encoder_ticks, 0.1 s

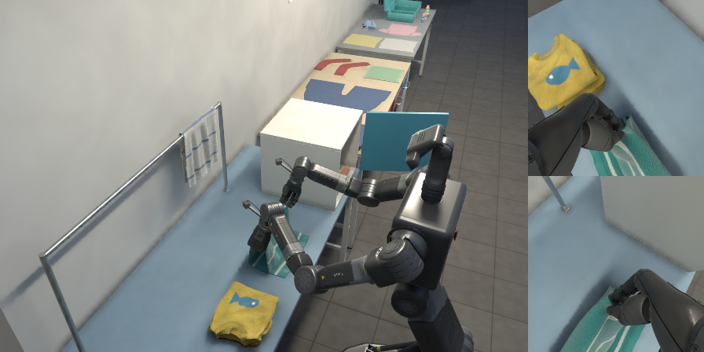R joints 46 17 -23 70 25 -91 100, 616 -213 164, 20 60 -78, 24 -80 -55, 0, tips 17 40 125, 22 51 126, 6 52 127, -13 47 122, -28 50 109. L joints 49 4 -39 71 19 -96 129, 595 47 163, 30 -55 -78, -11 -83 55, 0, tips 16 -39 124, 22 -50 126, 4 -48 126, -13 -47 122, -28 -49 110. Torso joints 393. Base. Camera -99 1198 1439, 40 -71 -58, -88 -48 -2
2572,2245,1787,2847,2330,1008,3184,0,17,40,125,22,51,126,6,52,127,-13,47,122,-28,50,109,2605,2094,1606,2855,2263,961,3515,0,16,-39,124,22,-50,126,4,-48,126,-13,-47,122,-28,-49,110,393,0,0,2048

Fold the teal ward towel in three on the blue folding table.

2598,2233,1781,2792,2331,1007,3172,0,22,86,96,18,23,111,5,37,118,-13,48,122,-28,49,109,2622,2082,1615,2805,2277,966,3497,0,22,-84,97,17,-23,111,6,-34,117,-13,-46,122,-27,-49,110,393,0,0,2048
